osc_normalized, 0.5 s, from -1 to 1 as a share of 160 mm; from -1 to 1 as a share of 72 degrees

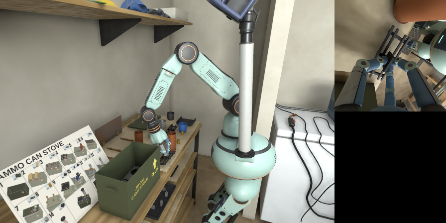R 311 184 61, -32 -18 -93, -95 4 32, 0, tips 0 -14 145, 4 2 145, -6 2 145. Base. Camera -66 1107 659, 35 -87 -34, -93 -37 0

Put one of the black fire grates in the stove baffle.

[0.024, 0.077, 0.649, 0.001, -0.002, -0.099, 0.54, 0.000, 0.000, 0.000, 0.000, 0.000, 0.000, 0.000, 0.000, 0.000, 0.000, 0.000, 0.000]
